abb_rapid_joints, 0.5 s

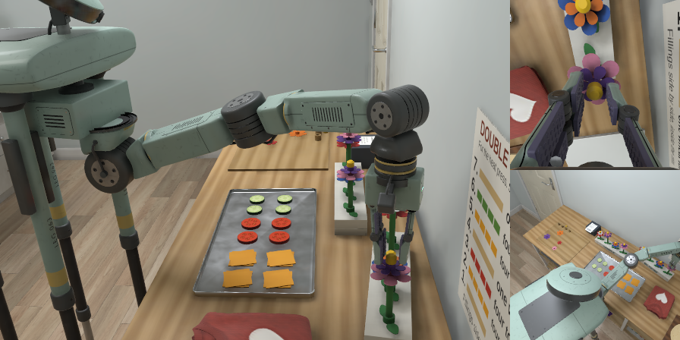R joints -9 110 95 41 73 102 59, 879 -141 993, 0 0 -100, 100 -3 0, 25. Torso joints 616. Base. Camera 971 -901 1479, -37 84 -40, 93 37 -7
MoveAbsJ [-9.5,109.9,94.5,41.4,73.3,101.8,58.6], vmax, fine, tool0;
g_MoveTo 25.0;
Set_torso [616.0];
Set_base [0.0,0.0,0.0];

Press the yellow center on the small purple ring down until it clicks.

MoveAbsJ [-9.4,110.8,94.2,41.1,73.0,102.8,58.6], vmax, fine, tool0;
Set_base [0.0,-0.1,0.0];
